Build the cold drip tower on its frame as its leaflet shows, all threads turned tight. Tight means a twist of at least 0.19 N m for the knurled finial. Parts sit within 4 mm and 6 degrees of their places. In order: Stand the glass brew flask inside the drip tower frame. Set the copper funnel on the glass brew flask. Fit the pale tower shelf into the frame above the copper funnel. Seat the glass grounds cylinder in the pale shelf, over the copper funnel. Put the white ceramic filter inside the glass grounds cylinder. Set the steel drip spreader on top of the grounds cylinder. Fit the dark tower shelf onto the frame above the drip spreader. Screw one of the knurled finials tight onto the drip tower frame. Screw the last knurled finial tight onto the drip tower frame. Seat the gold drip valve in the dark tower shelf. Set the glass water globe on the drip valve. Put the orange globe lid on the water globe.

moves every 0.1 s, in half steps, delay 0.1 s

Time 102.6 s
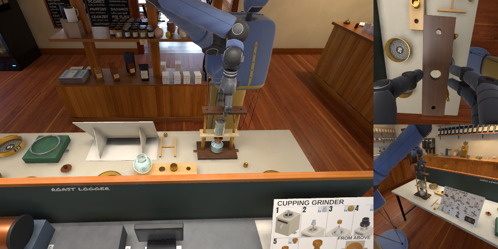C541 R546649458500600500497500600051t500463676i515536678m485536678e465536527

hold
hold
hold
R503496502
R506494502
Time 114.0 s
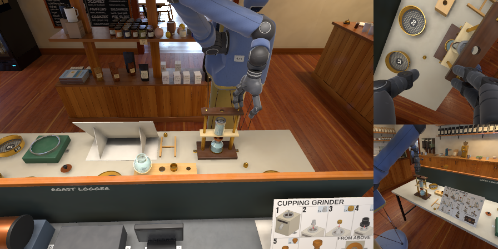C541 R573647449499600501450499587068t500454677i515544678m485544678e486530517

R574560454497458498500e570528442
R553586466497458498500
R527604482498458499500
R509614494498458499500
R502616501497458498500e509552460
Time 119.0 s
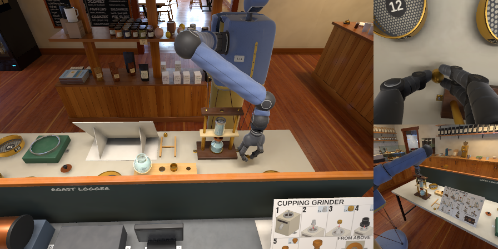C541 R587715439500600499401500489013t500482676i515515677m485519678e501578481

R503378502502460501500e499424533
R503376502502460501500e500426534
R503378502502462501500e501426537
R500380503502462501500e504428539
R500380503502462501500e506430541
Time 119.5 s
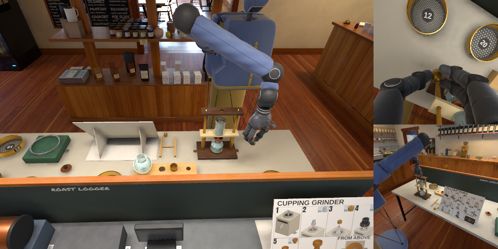C541 R587682439500600499412500453013t500482676i515515677m485519678e500555491

R500380507500462500500
R487386525499462502500
R472400547500462503500
R455424568502462501500
R443456585502462501500e434468563
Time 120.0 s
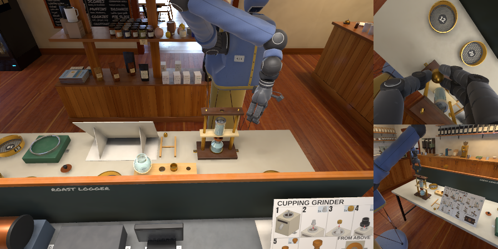C541 R582652446500600499435499424013t500482676i515515677m485519678e496536506

R439476591502462501500e429478563
R443486589502466501500e428490557
R456492569502476501500e444498541
R473496545e466502525
R487498525502498501500
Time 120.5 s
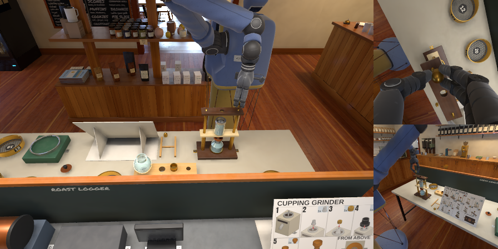C541 R567646468500600499460499408013t500482676i515515677m485519678e477530523

R495498514
R500498507502500501500
hold
hold
hold
R503502502
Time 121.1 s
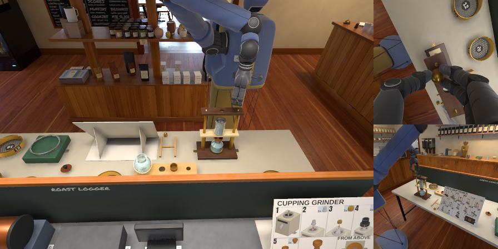C541 R565647470500600500460500408013t500482676i515515677m485519678e474530525

R506504502
R509504501
R510504500
R509506501
R507506500
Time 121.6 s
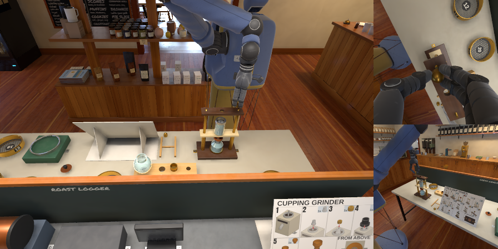C541 R567648469500600500460500408013t500482676i515515677m485519678e475531524

R507504500
R508504503
R508506503
R506506502
R504506501
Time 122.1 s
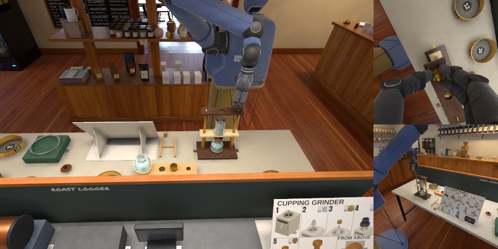C541 R568651469500600500460500408013t500482676i515515677m485519678e477531522

R503506502
R503506502
R502506501
R502506501
R502506504
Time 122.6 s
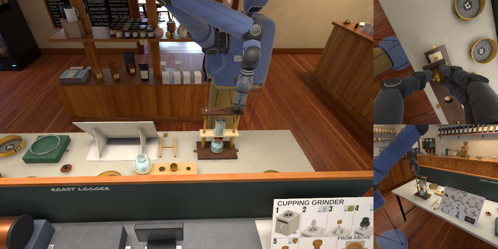C541 R568653469500600500460500408013t500482676i515515677m485519678e477533520

R502506504
hold
R502498501
hold
hold
R502498501500540500500e496508495
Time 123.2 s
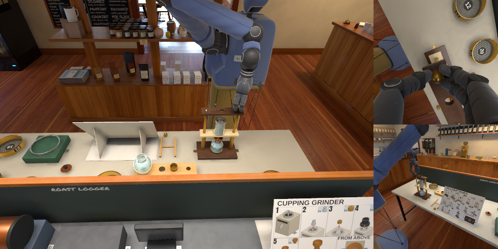C541 R569655469500600500460500408013t500482676i515515677m485519678e477533520

R503498500500580500500
R503498500500594500500e491518489
R500498500500594500500
R500498500500594500500e490518490
R500498500500594500500
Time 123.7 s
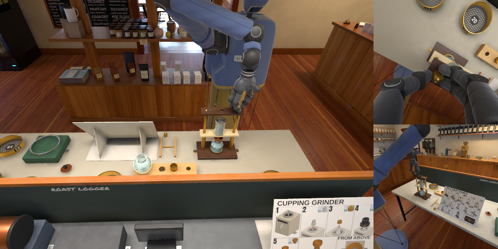C541 R569655468500600500408500461013t500482676i515515677m485519678e476536518

R500498500500594500500e489518492
R499498502498596499500
R499498502500594500500e489518492
R499498502500594500500
R500498503500596500500e490516493
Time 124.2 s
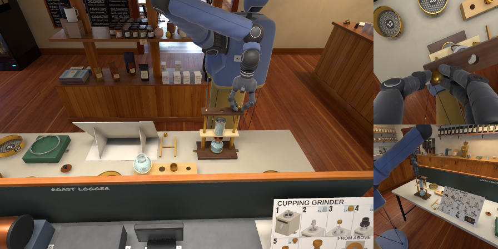C541 R568655468500600500413500549013t500482676i515515677m485519678e474540516

R499498504500594500500
R499498504500594500500e492518494
R499498504500594500500
R501498506500594500500e490516493
R501498506500594500500
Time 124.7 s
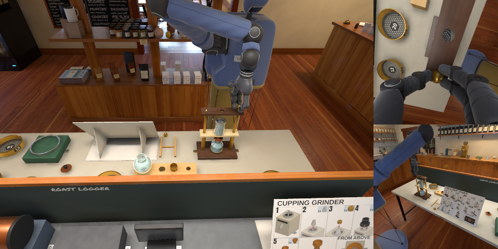C541 R567655468500600500486500599012t500482676i515515677m485519678e471544514

R501498506500594500500e492516494
R501498506500594500500
R503498507500594500500e493516493
R503498507500596500500
R504498505500594500500e495514494
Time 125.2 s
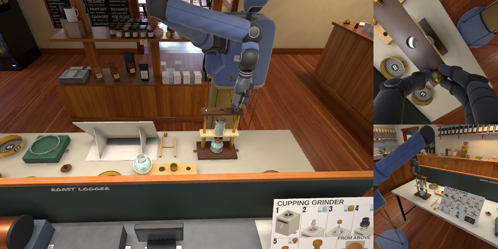C541 R567655468500600500570500572013t500482676i515515677m485519678e470547513

R504498505500590500500
R504498505500588500500e504492505
R505498503500588500500e506480512
R507498505500592500500e500494503
R505498503500594500500e493512495
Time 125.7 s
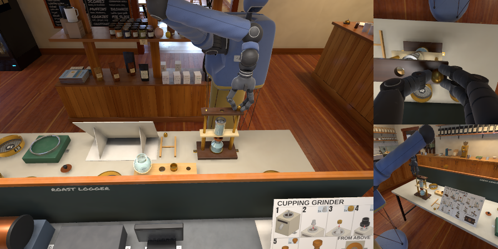C541 R567655469500600500600500493013t500482676i515515677m485519678e470546513

R505498503500594500500
R505498503500594500500e493516493
R506498502500594500500
R506498502500594500500e495514494
R504498501500596500500
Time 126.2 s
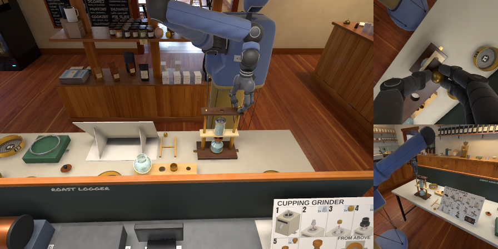C541 R568655470499600500556500417012t500482676i515515677m485519678e470549511

R504498501500580500500e495512494
R504498501500542500500
R502498501
hold
hold
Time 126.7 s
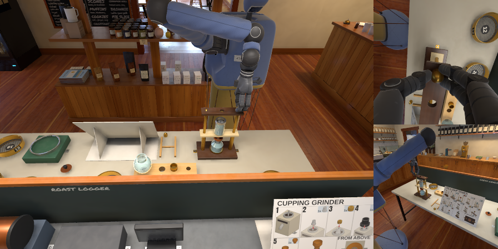C541 R568655469500600500512500401012t500482676i515515677m485519678e470550510

R502498501500500500500
hold
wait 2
R502498501500496500500t500513495i500491497m500488496e497496505
R502498501500494500500t500504499i500497499m500496499e500486510
R502498501498494499500t500499500i500501500m500501500e502484511
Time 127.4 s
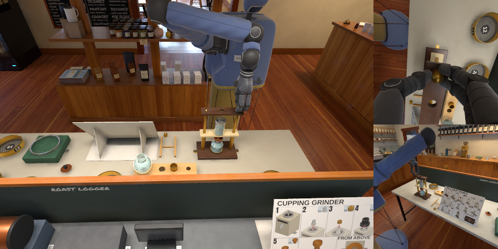C541 R568655469500600500512500401013t500482676i515515677m485519678e470550511

R502498501500488500500t500498500i500502500m500502500e502484511
R500498503500456500500t500497500i500504500m500504500
R502498504499424502500t500496500i500506500m500505500e501492506
R502498501499410502500t500494499i500509500m500507500
R503496502500408500500i500507500m500504500e501490506
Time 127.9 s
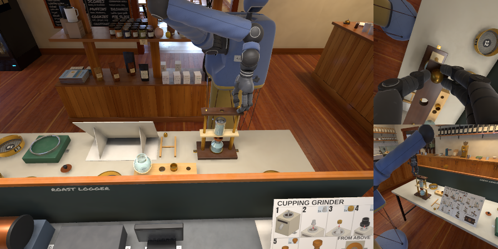C541 R568655469500600500544500410021t500477677i515519678m485523678e471545513

R503496502500408500500t500497500m500501500
R500496503500408500500e500490507
R500498503500408500500
R503496502500410500500e503490507
R503496502500410500500
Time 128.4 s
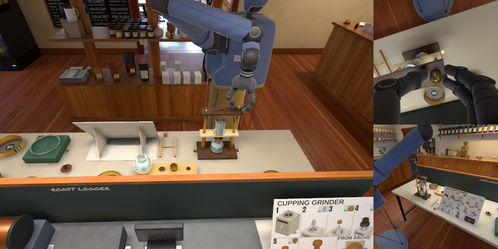C541 R568655469500600500597500478030t500473677i515526678m485526678e472542515

R503496502500408500500e503490507
R502498501499408502500
R502496501499410502500e503490507
R502496501500412500500
R502496501500412500500e494506498
